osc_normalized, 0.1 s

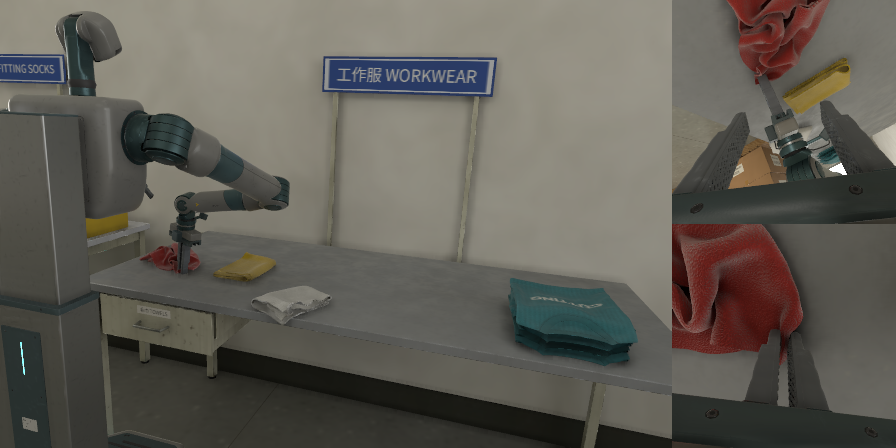R 470 9 814, 6 15 -99, -36 -92 -16, 9. L 528 228 1048, 0 -71 -71, 91 -30 30, 79. Base. Camera -934 -965 1375, 94 26 -22, 28 -96 5

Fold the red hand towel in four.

[0.000, 0.000, 0.000, 0.008, -0.003, 0.000, 0.86, 0.000, 0.000, 0.000, 0.000, 0.000, 0.000, -0.24, 0.000, 0.000, 0.000]
